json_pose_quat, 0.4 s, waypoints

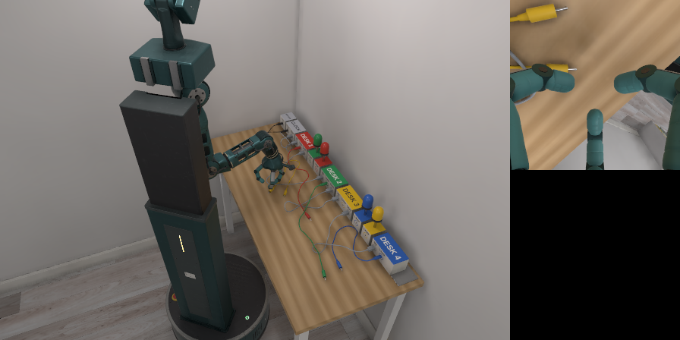R 268 -205 70, -30 9 -95, -76 59 29, 44, tips 0 -31 137, 26 15 136, -26 15 137. Base. Camera -925 -587 1287, 70 26 -67, 32 -95 -4
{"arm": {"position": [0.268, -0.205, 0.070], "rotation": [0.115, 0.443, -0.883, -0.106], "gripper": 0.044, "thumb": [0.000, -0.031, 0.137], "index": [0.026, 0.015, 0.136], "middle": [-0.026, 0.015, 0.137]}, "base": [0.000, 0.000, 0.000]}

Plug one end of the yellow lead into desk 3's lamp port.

{"arm": {"position": [0.273, -0.208, 0.069], "rotation": [0.136, 0.551, -0.819, -0.083], "gripper": 0.028, "thumb": [0.000, -0.023, 0.137], "index": [0.018, 0.011, 0.136], "middle": [-0.018, 0.011, 0.137]}}
